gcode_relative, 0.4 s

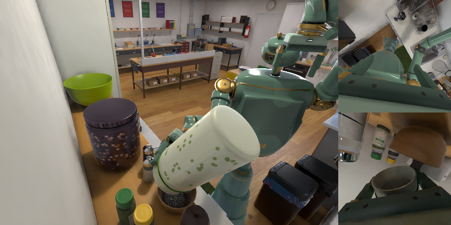R 676 -401 108, 99 -16 -2, 12 82 -57, 95. L 281 -52 278, 0 0 -100, 0 -100 0, 110. Camera 944 -354 449, -84 -18 -52, -22 97 2

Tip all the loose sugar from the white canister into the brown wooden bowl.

T1 G91 G1 X3.1 Y14.6 Z5.8 A-12.4 B2.2 C0.0 S85.5
